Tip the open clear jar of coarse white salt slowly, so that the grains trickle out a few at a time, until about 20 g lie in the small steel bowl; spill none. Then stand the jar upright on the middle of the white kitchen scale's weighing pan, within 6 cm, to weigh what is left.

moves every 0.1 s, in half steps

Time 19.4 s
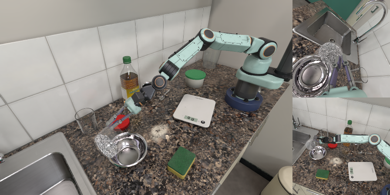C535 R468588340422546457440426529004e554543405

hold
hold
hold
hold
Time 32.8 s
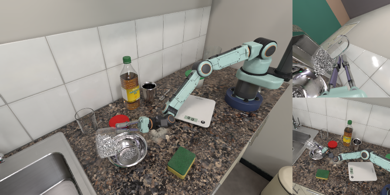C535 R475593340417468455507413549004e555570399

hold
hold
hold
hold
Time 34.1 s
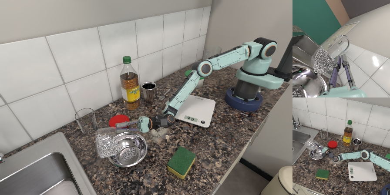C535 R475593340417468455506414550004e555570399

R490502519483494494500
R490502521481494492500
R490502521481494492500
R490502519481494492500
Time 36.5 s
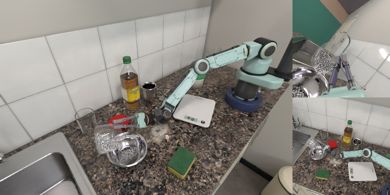C535 R472594345416472454493421561004e554571403

hold
hold
R498498500503500494500
R498496498507500485500
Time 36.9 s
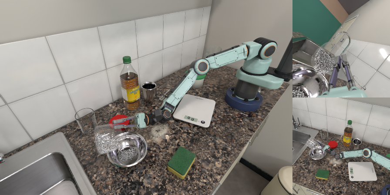C535 R472594345416472454493421561004e553570404

R499490494513500472500
R505486489518500464500
R511482491524498459500
R522480500526496457500
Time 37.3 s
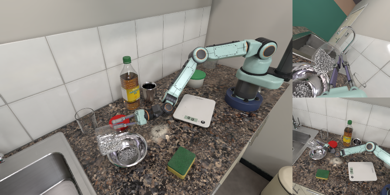C535 R472592344412491453479418554004e551559409

R540478518530492459500
R560478536532488462500
R576478551535484466500
R582478556537484466500
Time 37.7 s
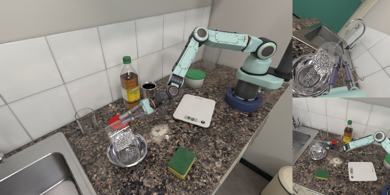C535 R479589348416518449459417538004e553541420

R585482560537484466500
R585486562537484466500
R585492564537484466500
R585496564537484466500
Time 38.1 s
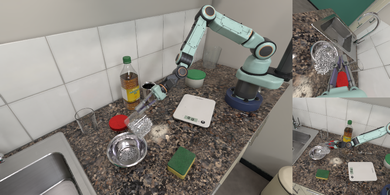C535 R493586357426543448441421517004e560524429

R583500564537484466500
R583504562537484464500
R585506562537484464500
R585508562537484464500
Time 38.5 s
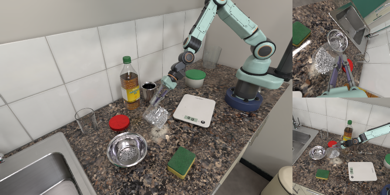C535 R506587367441566453427432496004e569511432

R585510562537484466500
R583510562537482466500
R583512562537482466500
R583510562537482464500
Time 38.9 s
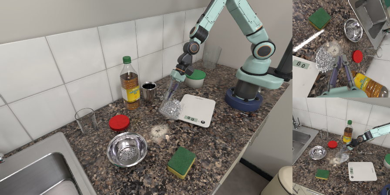C535 R519588377459584464417449477004e578503431

R585510560537484464500e535472492
R585510562537484464500
R585510560537484464500
R585512562537482464500
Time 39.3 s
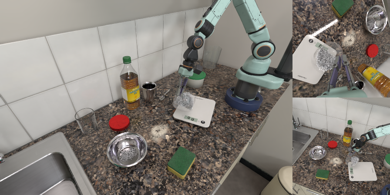C535 R533590387478595479412472461004e583498430

R583518560537482466500
R580526558535482466500
R570550551526488475500
R559570542516492484500
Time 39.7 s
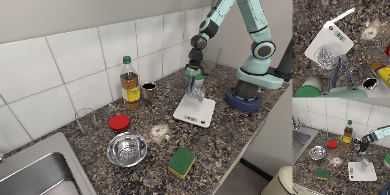C535 R546594396497600497413495450004e585497427

R539572528
R522560514
R509542505
R502530502
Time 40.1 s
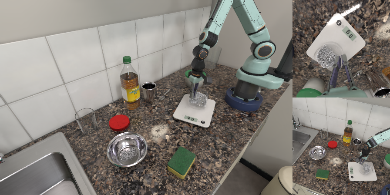C535 R550604400499600500414499449004e580501428

R500520500
R500512500
hold
R500502500
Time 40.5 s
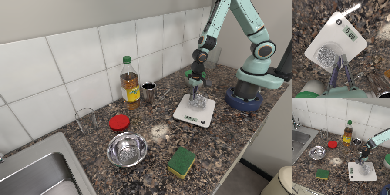C535 R551607400500600500414500449004e578502428

hold
hold
hold
hold
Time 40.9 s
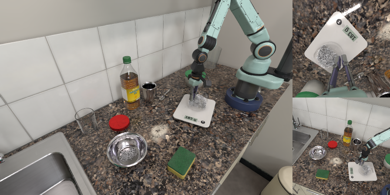C535 R551607400500600500414500449004e577502428

R500502500500500500533
hold
hold
hold
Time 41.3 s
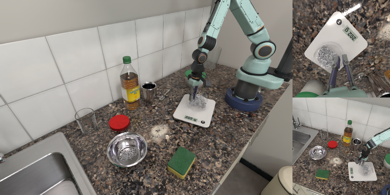C535 R550607400500600500414500449015e577503428

hold
hold
hold
hold
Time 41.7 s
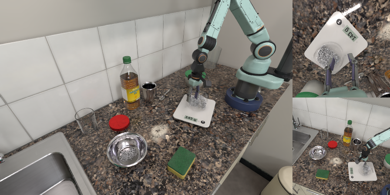C535 R551607400500600500414500449039e577503428

R500494500
R500482500
R500458500e530476503
R500426500e554460500
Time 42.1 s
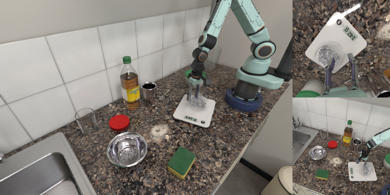C535 R551605400500600500414500449039e579501428

R500402500
R500388500
R500396500
R500418500
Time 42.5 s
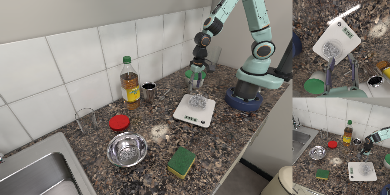C535 R550589400500600500414500449039e592493427

R500446500
R502472500
hold
hold
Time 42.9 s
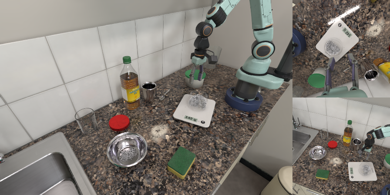C535 R551582400500600500414500449039e597491425

hold
hold
hold
hold
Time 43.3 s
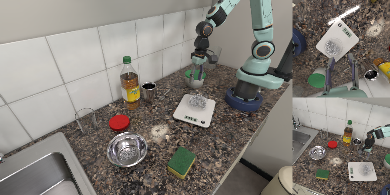C535 R551582400500600500414500449039e597490425

hold
hold
hold
hold
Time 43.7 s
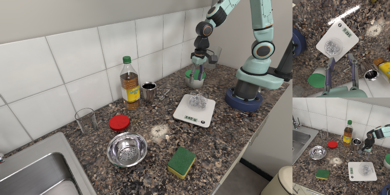C535 R551582400500600500414500449039e597490425

done
